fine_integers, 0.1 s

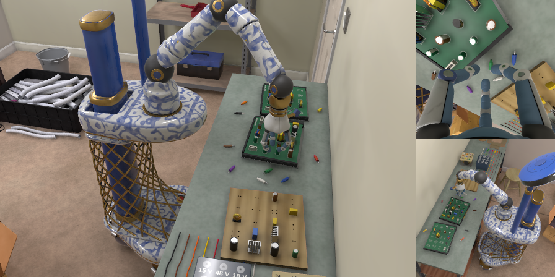R 520 -123 99, 1 2 -100, 25 -97 -2, 25, tips 0 -21 146, 18 10 146, -18 11 146. Base. Camera 517 -1204 940, -17 78 -61, 98 22 0
52032,-12299,9862,-30985,-3949,-219,2544,0,-2081,14641,1765,1009,14607,-1811,1066,14633,0,0,0

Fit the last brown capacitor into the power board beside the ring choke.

52796,-17466,9938,-30863,-5312,-219,2555,0,-2085,14637,1779,1007,14603,-1826,1066,14629,0,3,-1
